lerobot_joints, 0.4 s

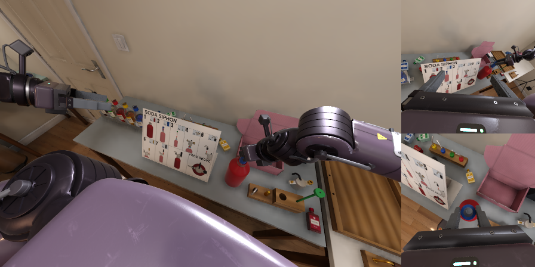R joints 97 31 -93 123 -69 -15 -41, 426 12 284, 34 30 -89, 66 -75 0, 36. L joints 102 146 -64 126 -75 53 -98, 252 442 475, 71 -47 -53, -33 -88 33, 110. Torso joints 842. Base. Camera 118 40 727, 54 30 -79, 49 -87 0
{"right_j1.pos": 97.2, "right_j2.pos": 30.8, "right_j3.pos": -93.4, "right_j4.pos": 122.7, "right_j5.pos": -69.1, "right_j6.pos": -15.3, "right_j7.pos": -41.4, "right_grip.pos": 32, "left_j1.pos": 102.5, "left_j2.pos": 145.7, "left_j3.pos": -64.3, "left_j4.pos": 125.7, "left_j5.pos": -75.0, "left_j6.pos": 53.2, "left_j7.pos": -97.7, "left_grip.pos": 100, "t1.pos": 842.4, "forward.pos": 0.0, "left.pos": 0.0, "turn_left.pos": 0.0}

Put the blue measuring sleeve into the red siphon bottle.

{"right_j1.pos": 93.5, "right_j2.pos": 30.6, "right_j3.pos": -98.2, "right_j4.pos": 121.3, "right_j5.pos": -64.0, "right_j6.pos": -20.7, "right_j7.pos": -44.8, "right_grip.pos": 27, "left_j1.pos": 102.4, "left_j2.pos": 145.7, "left_j3.pos": -64.3, "left_j4.pos": 125.6, "left_j5.pos": -75.0, "left_j6.pos": 53.3, "left_j7.pos": -97.7, "left_grip.pos": 100, "t1.pos": 841.9, "forward.pos": 0.0, "left.pos": 0.0, "turn_left.pos": 0.0}
